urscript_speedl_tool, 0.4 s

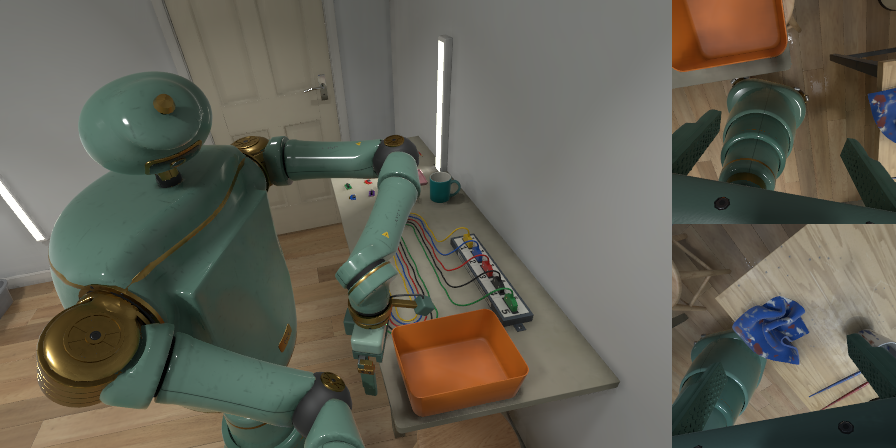R -62 632 21, 0 100 0, -25 0 -97, 110. L -9 601 401, 0 100 0, -24 0 -97, 110. Base. Camera 839, -8 59 80, 99 14 0

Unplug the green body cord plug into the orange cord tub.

speedl(in_tool([0.000, 0.000, 0.000, 0.00, 0.00, 0.00]), a=5) # right
rq_move(0) # right
speedl(in_tool([0.101, -0.137, 0.038, 0.03, 0.10, -0.16]), a=5) # left
rq_move(130) # left
set_base([0.000, 0.001, 0.001])
